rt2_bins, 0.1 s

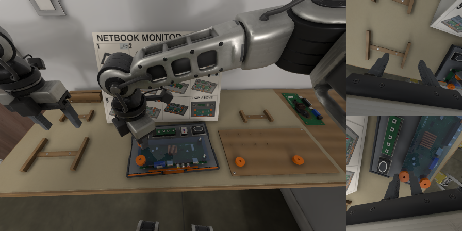R 327 110 918, 0 0 -100, -73 -68 0, 23. L 338 326 964, 0 0 -100, 15 -99 0, 70. Base. Head 4 47. Camera 120 5 1254, 68 4 -73, 7 -100 0

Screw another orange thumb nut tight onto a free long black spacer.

0 128 128 128 128 128 85 255 128 128 128 128 128 128 92 128 128 128 128 128
